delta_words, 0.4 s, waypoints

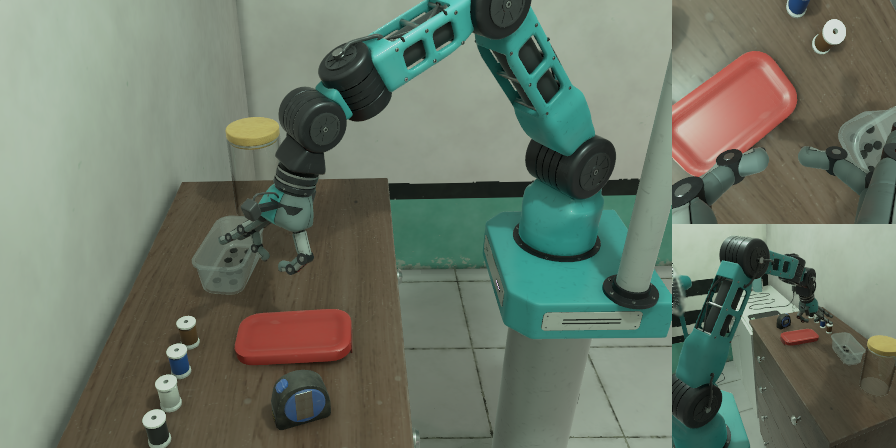R -112 551 779, -30 94 -15, -80 -17 58, 20, tips 0 -18 108, 19 83 111, 0 16 109, -19 82 112. Camera 1607, -2 53 85, 100 3 0

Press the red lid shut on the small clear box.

R right 21 near 24 tipnear 5 cw 26 tipright 2 open 1t500500500i500503497m500499500r500503497
